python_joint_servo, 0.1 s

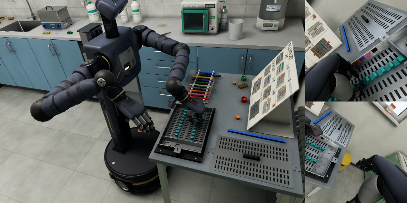R joints 102 87 -77 117 -97 80 -149, 460 -401 1082, 0 0 -100, 100 0 0, 96, tips 15 -12 123, 21 106 124, 4 106 125, -13 107 122, -28 104 102. L joints 85 -11 -91 64 48 -86 88, 594 -146 913, 1 1 -100, -98 -18 -1, 12, tips 15 -28 125, 15 -65 126, 6 -45 72, -10 -40 66, -21 -39 59. Torso joints 648. Base. Camera 913 -904 1707, -47 63 -61, 85 51 -13
right.servo_j([1.775, 1.523, -1.343, 2.048, -1.688, 1.392, -2.609])
right.gripper.move(0.096)
right.move_thumb(0.015, -0.012, 0.123)
right.move_index(0.021, 0.106, 0.124)
right.move_middle(0.004, 0.106, 0.125)
right.move_ring(-0.013, 0.107, 0.122)
right.move_little(-0.028, 0.104, 0.102)
left.servo_j([1.484, -0.189, -1.585, 1.123, 0.838, -1.503, 1.533])
left.gripper.move(0.012)
left.move_thumb(0.015, -0.028, 0.125)
left.move_index(0.015, -0.065, 0.126)
left.move_middle(0.006, -0.045, 0.072)
left.move_ring(-0.010, -0.040, 0.066)
left.move_little(-0.021, -0.039, 0.059)
torso.move(0.648)
base.move(0.000, 0.000, 0.000)

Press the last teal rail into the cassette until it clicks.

left.servo_j([1.493, -0.193, -1.573, 1.097, 0.845, -1.498, 1.508])
left.gripper.move(0.011)
left.move_middle(0.006, -0.044, 0.073)
